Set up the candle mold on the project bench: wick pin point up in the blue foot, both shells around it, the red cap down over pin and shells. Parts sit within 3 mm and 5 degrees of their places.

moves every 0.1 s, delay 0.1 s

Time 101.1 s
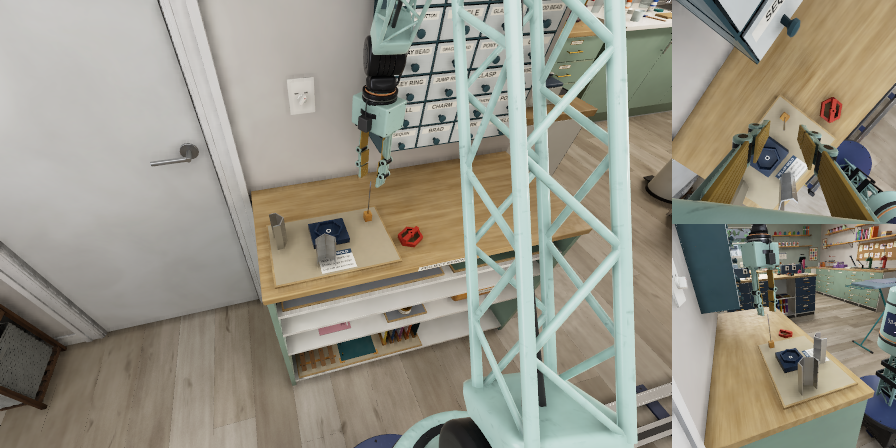C546 R528651443500600499571499429056e537480363

R501539497
R500539499
R500538499
R500536500
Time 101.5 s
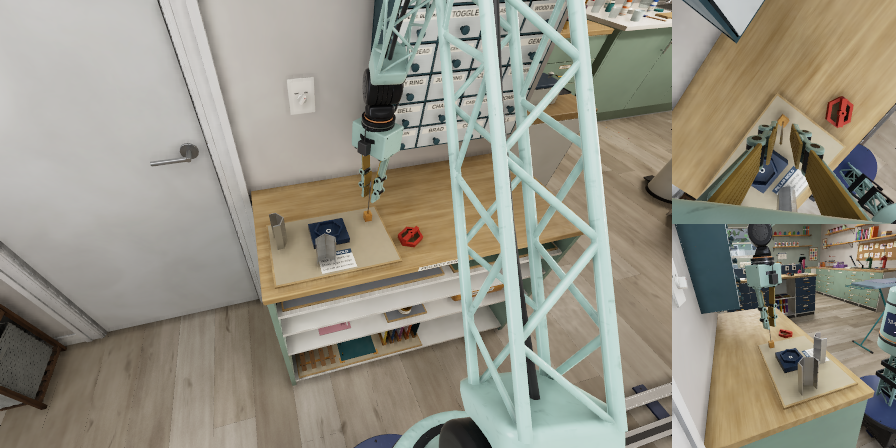C546 R528668442500600499571499429026e536489372

R500531500
R500523500
R500514500
R500507500
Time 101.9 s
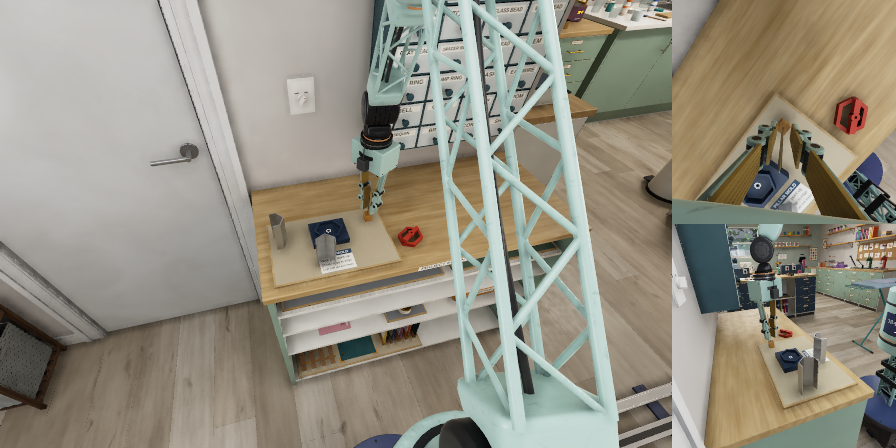C546 R528679442500600499571499429026e535496378

hold
hold
hold
R500500500500500500487
hold
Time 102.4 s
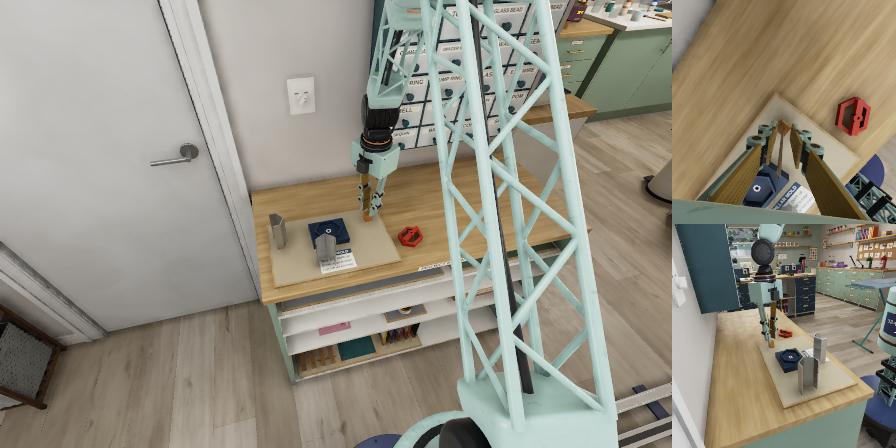C546 R528680442500600500571500429026e535496378

R499500501
hold
hold
R500500500500500500487
